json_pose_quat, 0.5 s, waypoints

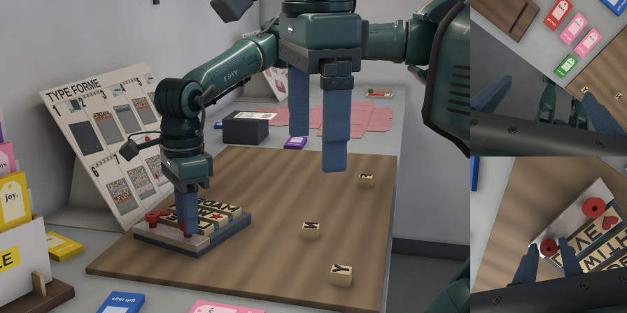R 529 -37 64, 0 0 -100, 43 -90 -1, 32. L 353 270 289, 0 0 -100, 18 -98 0, 110. Base. Camera 407 775 430, 5 -95 -30, -100 -4 -3
{"right": {"position": [0.529, -0.037, 0.064], "rotation": [0.002, -0.975, -0.221, 0.001], "gripper": 0.032}, "left": {"position": [0.353, 0.270, 0.289], "rotation": [0.002, 0.996, 0.090, 0.000], "gripper": 0.110}, "base": [0.000, 0.000, 0.000]}

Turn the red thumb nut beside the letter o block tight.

{"right": {"rotation": [0.003, -0.684, -0.729, -0.001]}}
